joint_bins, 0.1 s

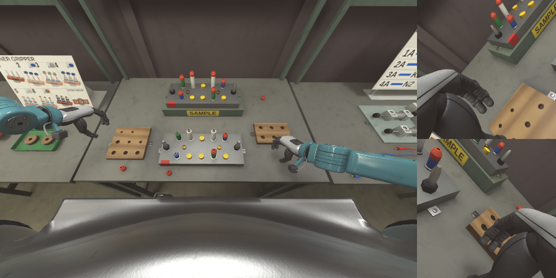R joints 42 77 -85 127 12 -44 74, 343 -301 88, 0 1 -100, 99 17 0, 47, tips 15 16 124, 24 78 125, 6 77 125. L joints 42 91 -62 115 68 -33 21, 402 420 192, 0 0 -100, -97 23 0, 45, tips 15 -16 124, 24 -77 125, 7 -77 125. Torso joints 446. Base. Head 0 60. Camera 96 0 636, 50 0 -87, 0 -100 0

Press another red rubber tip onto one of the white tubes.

124 134 129 118 125 141 134 123 128 128 128 128 128 128 128 128 128 128 128 128 128 128 128 128 119 128 128 128 128 128 128 128 128 128 128 128 128 128 128 128
